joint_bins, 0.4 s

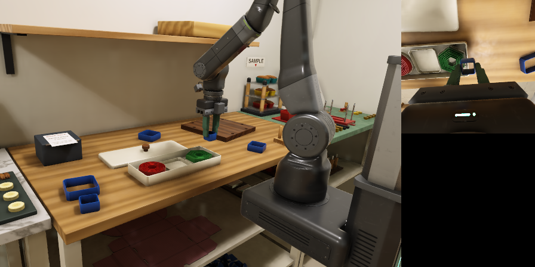R joints -16 22 111 -1 46 16, 409 32 960, 1 -1 -100, 1 -100 1, 34. Torso joints 471. Base. Camera -310 741 1270, 70 -65 -30, -66 -75 6

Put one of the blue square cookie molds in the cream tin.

80 134 118 128 134 178 70 128 128 128 128
